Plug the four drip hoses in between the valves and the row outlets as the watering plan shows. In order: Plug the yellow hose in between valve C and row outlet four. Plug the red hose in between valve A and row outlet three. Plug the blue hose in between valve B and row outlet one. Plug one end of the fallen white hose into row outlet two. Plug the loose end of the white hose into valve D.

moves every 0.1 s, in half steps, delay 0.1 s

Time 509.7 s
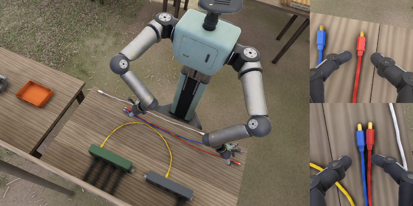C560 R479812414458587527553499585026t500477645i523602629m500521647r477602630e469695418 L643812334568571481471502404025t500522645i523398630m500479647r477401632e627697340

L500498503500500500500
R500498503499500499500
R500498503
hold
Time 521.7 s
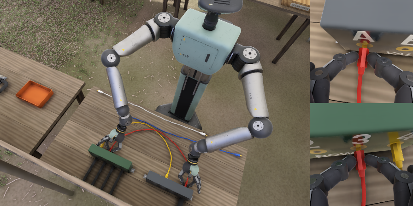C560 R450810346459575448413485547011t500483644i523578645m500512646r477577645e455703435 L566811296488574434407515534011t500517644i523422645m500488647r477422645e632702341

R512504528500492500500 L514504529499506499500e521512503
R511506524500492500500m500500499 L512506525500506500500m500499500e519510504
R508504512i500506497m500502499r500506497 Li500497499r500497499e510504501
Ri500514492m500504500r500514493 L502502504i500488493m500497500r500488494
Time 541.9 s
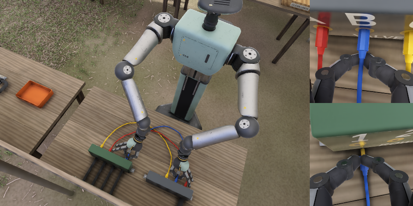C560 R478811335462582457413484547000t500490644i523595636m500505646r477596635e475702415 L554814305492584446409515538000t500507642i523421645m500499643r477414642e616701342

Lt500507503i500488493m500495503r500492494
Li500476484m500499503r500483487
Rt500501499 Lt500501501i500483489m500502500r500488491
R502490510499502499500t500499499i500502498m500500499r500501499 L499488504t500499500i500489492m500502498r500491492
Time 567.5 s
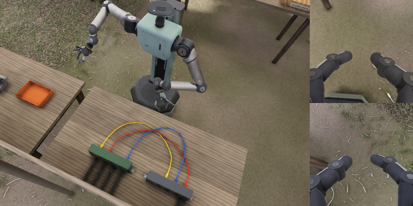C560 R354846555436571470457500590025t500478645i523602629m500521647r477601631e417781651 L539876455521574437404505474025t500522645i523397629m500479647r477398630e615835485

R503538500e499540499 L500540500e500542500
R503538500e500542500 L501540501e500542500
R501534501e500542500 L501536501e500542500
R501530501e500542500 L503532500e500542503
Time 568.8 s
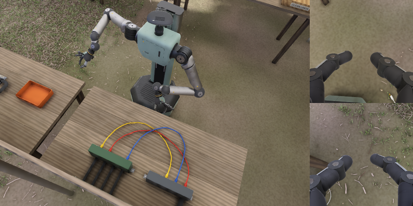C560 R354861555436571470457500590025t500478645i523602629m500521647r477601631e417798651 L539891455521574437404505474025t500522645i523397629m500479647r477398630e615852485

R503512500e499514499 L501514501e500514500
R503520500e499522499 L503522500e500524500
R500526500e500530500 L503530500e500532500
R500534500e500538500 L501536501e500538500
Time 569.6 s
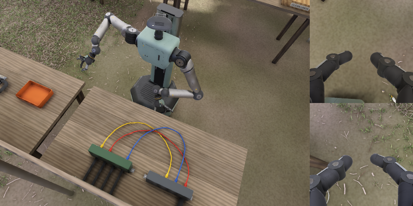C560 R354874555436571470457500590025t500478645i523602629m500521647r477601631e416810651 L539904455521574437404505474025t500522645i523397629m500479647r477398630e615864485

R503538500e500540500 L501540501e500540500
R503536500e500540500 L501538501e500540500
R501538501e500540500 L501540501e500540500
R501536501e500540500 L500538500e500540500
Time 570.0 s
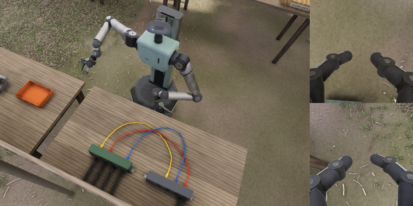C560 R354883555436571470457500590025t500478645i523602629m500521647r477601631e416818651 L539914455521574437404505474025t500522645i523397629m500479647r477398630e615872485

R501538501e499540499 L501540499e500540500
R501538499e499540499 L503538500e500542500
R500540500e499542499 L501540501e500542500
R501542501e500542500 L501544501e500542500
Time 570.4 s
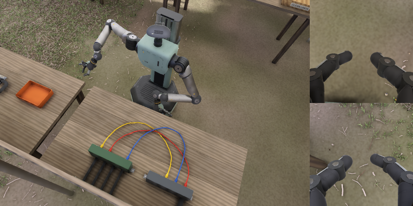C560 R354892555436571470457500590025t500478645i523602629m500521647r477601631e416827651 L539922455521574437404505474025t500522645i523397629m500479647r477398630e615881485

R501538501e500542500 L500542500e500542500
R503538500e500542500 L500540500e500542500
R503538500e500542500 L500538500e500542500
R501540501e500542500 L501542501e500542500
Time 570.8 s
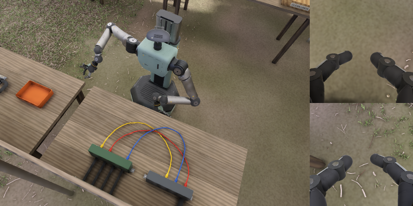C560 R354902555436571470457500590025t500478645i523602629m500521647r477601631e416837651 L539932455521574437404505474025t500522645i523397629m500479647r477398630e615891485

R500540500e500540500 L501542501e500542500
R500538500e499542499 L503540500e501542501
R501536501e500542500 L501538499e500542500
R503540500e500542500 L500542500e500542500
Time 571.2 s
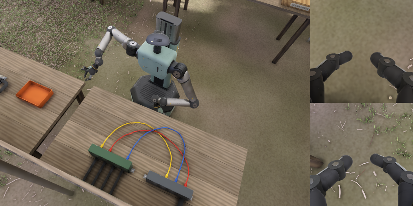C560 R354911555436571470457500590025t500478645i523602629m500521647r477601631e416846651 L539941455521574437404505474025t500522645i523397629m500479647r477398630e615900485

R503540500e500540500 L500540500e500540500
R500538500e500540500 L501538501e500540500
R500538500e500540500 L501538501e500540500
R500536500e500540500 L501538501e500540500
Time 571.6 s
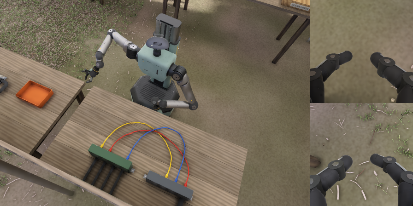C560 R354920555436571470457500590025t500478645i523602629m500521647r477601631e416855651 L539950455521574437404505474025t500522645i523397629m500479647r477398630e615909485

R501538501e500540500 L500542500e500542500
R501538501e500540500 L500540500e500542500
R503538500e500542500 L500538500e500542500
R501530499e500542500 L500532500e500542503
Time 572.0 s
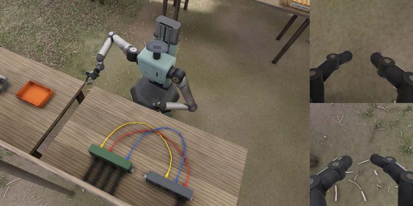C560 R354929555436571470457500590025t500478645i523602629m500521647r477601631e416864651 L539959455521574437404505474025t500522645i523397629m500479647r477398630e615918485

R500522500e500538500 L503526500e500538503
R501514501e500524500 L503516500e501524501
R501508501 L500508500e500510500
R501502501
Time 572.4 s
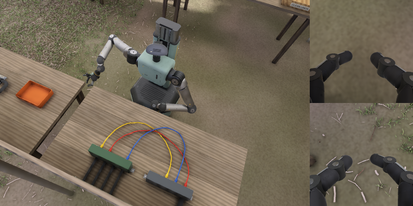C560 R354934555436571470457500590025t500478645i523602629m500521647r477601631e417872651 L539965455521574437404505474025t500522645i523397629m500479647r477398630e615926486

hold
hold
L498514496500498500500
L495530493501492501500
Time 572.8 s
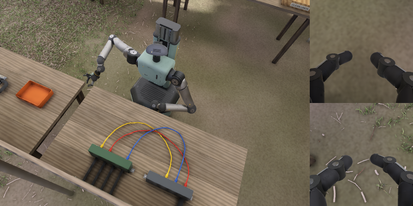C560 R354935555436571470457500590025t500478645i523602629m500521647r477601631e417872651 L539965455521574437404505473025t500522645i523397629m500479647r477398630e615926486

L491544489501486501500
L487554485501480501500
L481564482503472503500
L475568483504468504500
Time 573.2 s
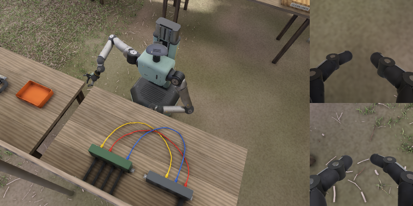C560 R354935555436571470457500590025t500478645i523602629m500521647r477601631e417872651 L536976452529575441408505461025t500522645i523397629m500479647r477398630e610929486

L471566481503466506500
L467564483503464506500
L463564484503464506500
L460560485503464506500
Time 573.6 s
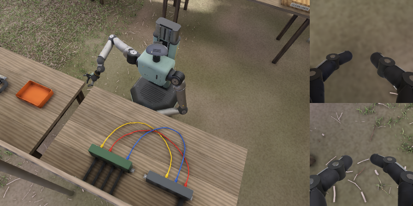C560 R354935555436571470457500590025t500478645i523602629m500521647r477601631e417872651 L529991448541578452422503438025t500522645i523397629m500479647r477398630e596936487

L454556485503464506500
L450554486503466506500
L447552486502466507500
L446548488502464507500
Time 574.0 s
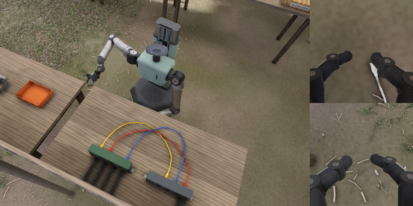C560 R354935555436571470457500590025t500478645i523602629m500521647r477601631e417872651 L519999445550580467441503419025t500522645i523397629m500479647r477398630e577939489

L446540491502464507500
L449532494500466506500
L457524493500468506500
L469516496500474506500
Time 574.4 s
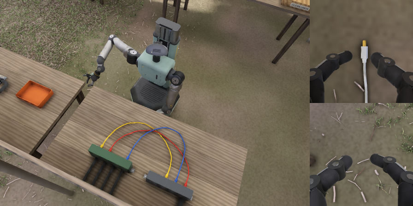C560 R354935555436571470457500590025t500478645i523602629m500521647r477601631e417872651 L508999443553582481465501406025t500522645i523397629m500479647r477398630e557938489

L480510498499480504500
L487506499499488504500
L494502500499494501500
hold
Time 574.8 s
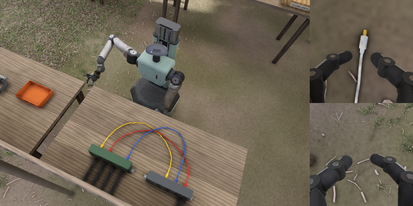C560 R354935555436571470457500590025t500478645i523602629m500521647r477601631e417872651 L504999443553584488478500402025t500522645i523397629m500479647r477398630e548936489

L500498500
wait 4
L499498499
hold
hold
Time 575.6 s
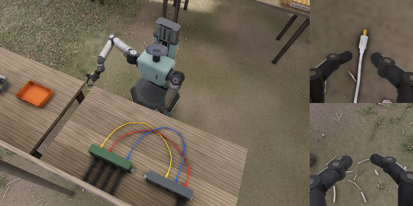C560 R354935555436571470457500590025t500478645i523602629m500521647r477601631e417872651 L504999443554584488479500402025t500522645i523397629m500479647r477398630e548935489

L500500500
hold
L504506498
L510518498
L517530497
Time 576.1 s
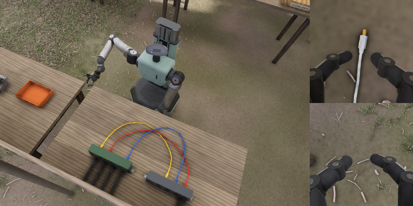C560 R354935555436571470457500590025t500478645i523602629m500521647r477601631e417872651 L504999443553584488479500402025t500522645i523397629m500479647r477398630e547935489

L520536496501500501500
L518538495
L517540497
L514538497
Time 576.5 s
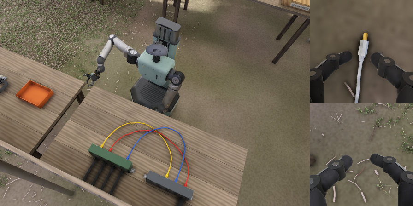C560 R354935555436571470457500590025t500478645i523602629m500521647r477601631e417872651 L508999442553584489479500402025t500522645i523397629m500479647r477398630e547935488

L513534498
L508526497
L506518497
L503510500
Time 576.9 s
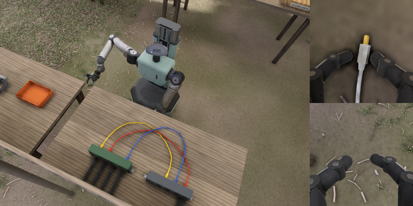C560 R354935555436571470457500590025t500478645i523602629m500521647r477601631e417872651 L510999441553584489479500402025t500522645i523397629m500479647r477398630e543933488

hold
hold
L502510504t500500501m500501500
Lt500497501m500505500
L502512504
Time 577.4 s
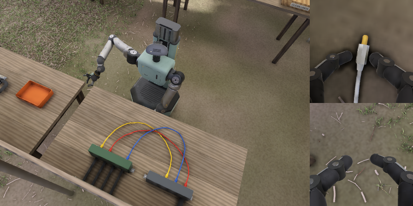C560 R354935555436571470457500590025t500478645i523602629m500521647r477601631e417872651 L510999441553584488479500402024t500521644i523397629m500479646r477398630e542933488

Lt500496501
Lt500496500
Lt500495500m500506500
Lt500495500
Lt500494500m500507499
Lm500508499
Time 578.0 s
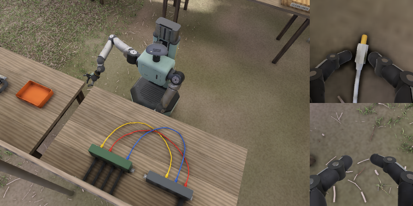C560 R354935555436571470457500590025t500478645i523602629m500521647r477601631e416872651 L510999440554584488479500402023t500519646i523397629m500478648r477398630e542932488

L505512507t500493499
L506502505501502501500t500493499
L507490501501504499500t500492499m500509499
L513470495501508496500t500492499m500507499
L515452484500514494500t500495498m500508497
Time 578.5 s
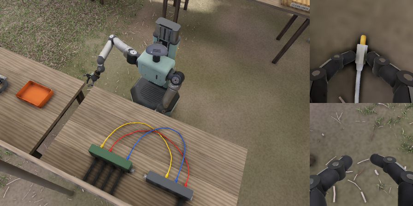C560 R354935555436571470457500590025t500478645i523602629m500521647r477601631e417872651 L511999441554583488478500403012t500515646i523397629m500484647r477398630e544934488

L527448473497520492500t500486493i500503502m500523488r500503502
L537450466494526489500t500478488i500506505m500535479r500506505
L548454457494530486500t500475486i500506505m500538477r500506505
L553454451494534486500i500506505m500537477r500506505
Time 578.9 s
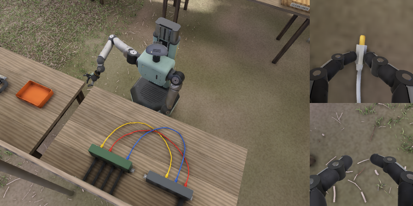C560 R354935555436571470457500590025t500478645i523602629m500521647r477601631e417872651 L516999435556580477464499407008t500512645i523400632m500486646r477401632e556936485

L559456448491534486500i500506505r500506505
L562460448488534486500i500507505r500507505
L567458445488534486500i500507505r500507504
L573454445488532486500
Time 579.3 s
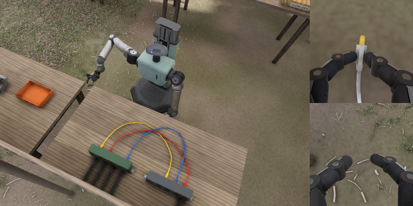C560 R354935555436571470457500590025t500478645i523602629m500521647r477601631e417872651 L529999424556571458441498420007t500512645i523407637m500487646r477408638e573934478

L576450445485530486500i500504502r500505503
L579446447484530488500i500501501r500507504
L580440452484526488500i500501501
L579436456485520489500i500502501
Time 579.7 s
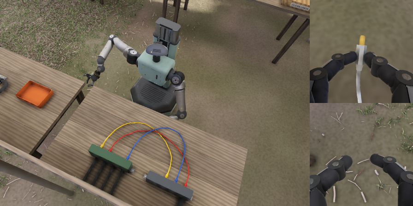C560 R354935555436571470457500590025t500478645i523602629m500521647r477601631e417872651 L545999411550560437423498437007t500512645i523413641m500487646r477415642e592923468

L578432460484516491500i500500499r500503501e575418463
L576430464484514491500
L578426469484510491500
L574422473486508492500r500502501
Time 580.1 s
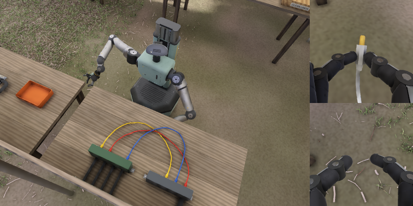C560 R354935555436571470457500590025t500478645i523602629m500521647r477601631e417872651 L562984402544548425415497448007t500512645i523417644m500487646r477421645e609906460

L573418477484504494500
L570418480486502495500
L569414482487500493500
L569414485487498493500
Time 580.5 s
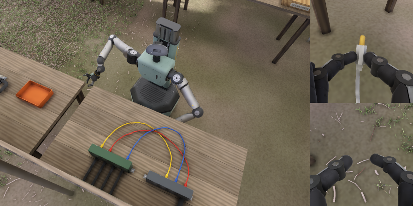C560 R354935555436571470457500590025t500478645i523602629m500521647r477601631e417872651 L578966397543537418412496452007t500512645i523417644m500487646r477422645e620888457

L566412488487498493500
L565410489487496493500
L563410490487496493500
L565408492487494493500
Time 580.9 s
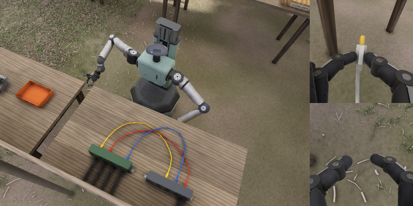C560 R355935555436571470457500590025t500478645i523602629m500521647r477601631e417872651 L593947394546527415413496451007t500512645i523417644m500487646r477423645e631874461

L561406493488494492500
L561406496490494493500
L559406498488492495500
L559406501488492495500
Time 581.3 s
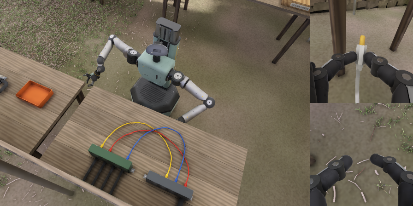C560 R355935555436571470457500590025t500478645i523602629m500521647r477601631e417872651 L607927393550518415414496448007t500512645i523417644m500487646r477423645e641866470

L558404502490492493500
L557402503491492495500
L555402505491492495500
L554402506491494495500e526498549
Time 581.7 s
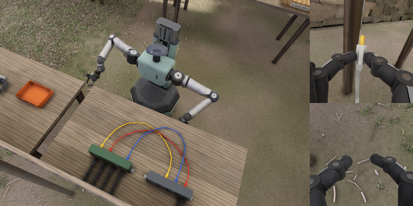C560 R355935555436571470457500590025t500478645i523602629m500521647r477601631e417872651 L619906393556510417417495444007t500512645i523417644m500487646r477423645e649862482

L553400508491494495500
L551402506491492495500
L548402507491492495500
L546398507491492495500
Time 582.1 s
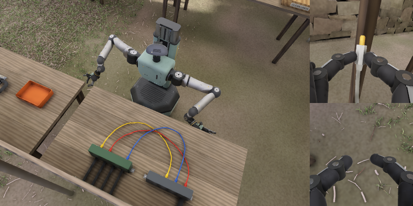C560 R355935555436571470457500590025t500478645i523602629m500521647r477601631e417872651 L631884395560503420420495440007t500512645i523417644m500487646r477423645e654861493

L543396507491492495500
L540396507491492495500
L535392503491492495500
L531392502493492496500
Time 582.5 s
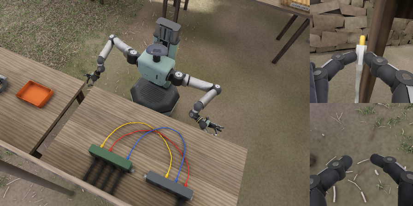C560 R355935555436571470457500590025t500478645i523602629m500521647r477601631e417872651 L641862396564496424424494436007t500512645i523417644m500487646r477423645e656862499

L525392499494494495500
L521388498494494495500e490518472
L514388497494492495500e483520457
L510388495491492495500e477502449
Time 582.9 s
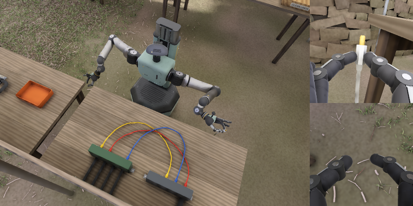C560 R355935555436571470457500590025t500478645i523602629m500521647r477601631e417872651 L647838395568490427427494432007t500512645i523417644m500487646r477423645e655867496

L503386494491492495500e477480446
L498386493494492495500e475468447
R500498500 L491386492494492495500e478456456
L485388489494492495500e477446460
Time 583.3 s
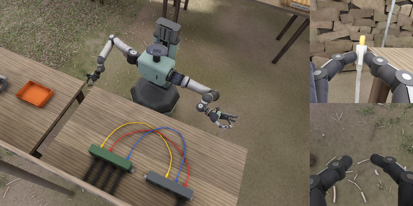C560 R355935555436571470457500590025t500478645i523602629m500521647r477601631e417872651 L648813393572485432431494428007t500512645i523417644m500487646r477423645e650864485

L480390489494494497500e472438460
L474392490494494497500e463426458
L471402490496494496500e457418461
L470414488496496496500e461416475
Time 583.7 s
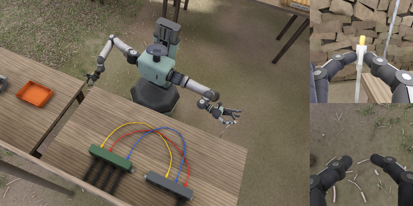C560 R355935555436571470457500590025t500478645i523602629m500521647r477601631e416872651 L645789390575480437435493425007t500512645i523417644m500487646r477423645e644850475

L474430490496496496500
L478444491497496497500
L484462494
L490476496
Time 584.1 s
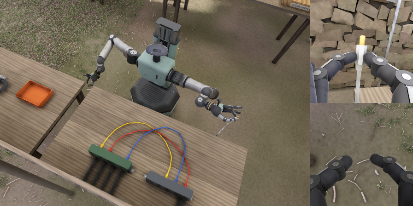C560 R355935555436571470457500590025t500478645i523602629m500521647r477601631e416872651 L639773387577477440437493423007t500512645i523417644m500487646r477423645e636834471

L496488499
L499496501499500499500
hold
hold
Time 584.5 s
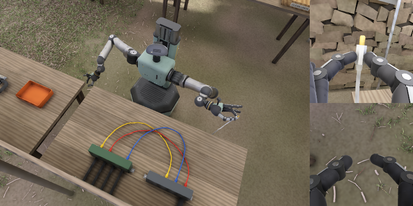C560 R355935555436571470457500590025t500478645i523602629m500521647r477601631e416872651 L637770386577476440437493423007t500512645i523417644m500487646r477423645e635831471

hold
hold
hold
hold
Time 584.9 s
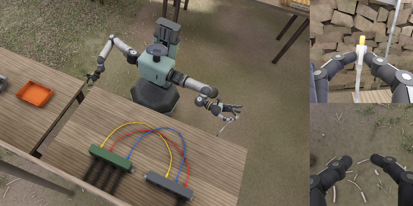C560 R355935555436571470457500590025t500478645i523602629m500521647r477601631e417872651 L638770386576476440437493423007t500512645i523417644m500487646r477423645e635831471

hold
hold
hold
hold
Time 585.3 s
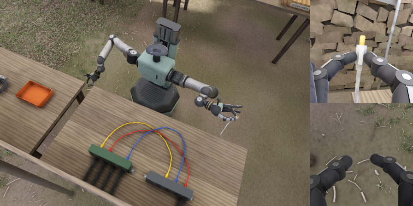C560 R355935555436571470457500590025t500478645i523602629m500521647r477601631e417872651 L638770386576476440437493423007t500512645i523417644m500487646r477423645e635831471

hold
hold
hold
hold
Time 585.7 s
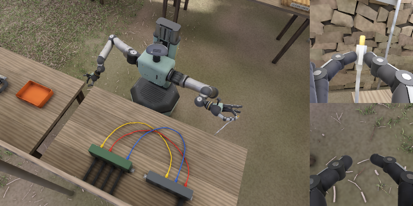C560 R355935555436571470457500590025t500478645i523602629m500521647r477601631e417872651 L638770386576476440437493423007t500512645i523417644m500487646r477423645e635831471

hold
hold
hold
hold
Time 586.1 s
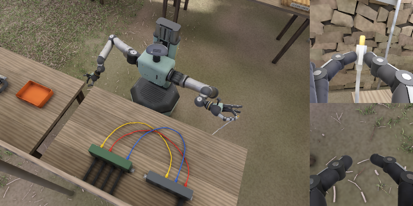C560 R355935555436571470457500590025t500478645i523602629m500521647r477601631e416872651 L638770386576476440437493423007t500512645i523417644m500487646r477423645e635831471

hold
hold
hold
hold
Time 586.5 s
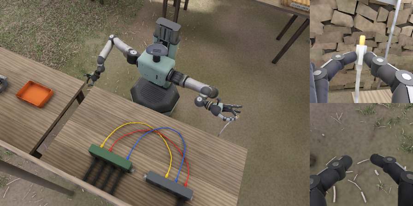C560 R355935555436571470457500590025t500478645i523602629m500521647r477601631e416872651 L638770386576476440437493423007t500512645i523417644m500487646r477423645e635831471

hold
hold
hold
hold
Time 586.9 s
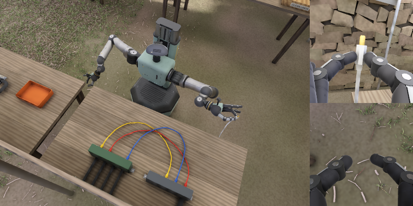C560 R355935555436571470457500590025t500478645i523602629m500521647r477601631e416872651 L638770386576476440437493423007t500512645i523417644m500487646r477423645e635831471

hold
hold
hold
hold
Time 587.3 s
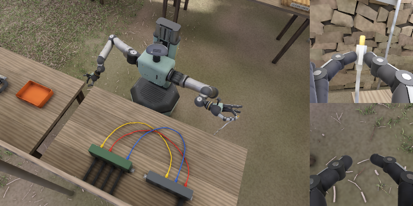C560 R355935555436571470457500590025t500478645i523602629m500521647r477601631e416872651 L638770386576476440437493423007t500512645i523417644m500487646r477423645e635831471

hold
hold
hold
hold
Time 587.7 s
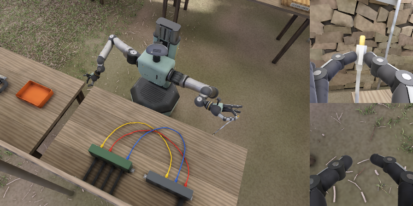C560 R355935555436571470457500590025t500478645i523602629m500521647r477601631e416872651 L638770386576476440437493423007t500512645i523417644m500487646r477423645e635831471

hold
hold
hold
hold
